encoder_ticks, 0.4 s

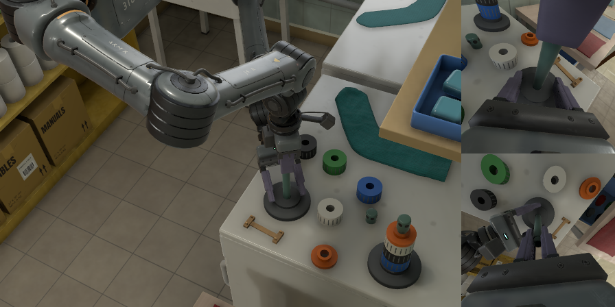R joints 83 15 -110 98 -69 -10 -45, 405 -45 994, 0 0 -100, 61 -79 0, 17. L joints 7 25 -61 92 2 -17 -158, 405 -45 884, 56 -64 -52, -75 -66 0, 64. Torso joints 595. Base. Camera 790 -787 1991, -38 54 -75, 87 49 -9
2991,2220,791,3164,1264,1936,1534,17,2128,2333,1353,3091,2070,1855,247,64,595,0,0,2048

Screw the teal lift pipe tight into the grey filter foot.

2962,2230,830,3160,1232,1913,2055,13,2128,2332,1352,3090,2070,1854,247,55,595,0,0,2048
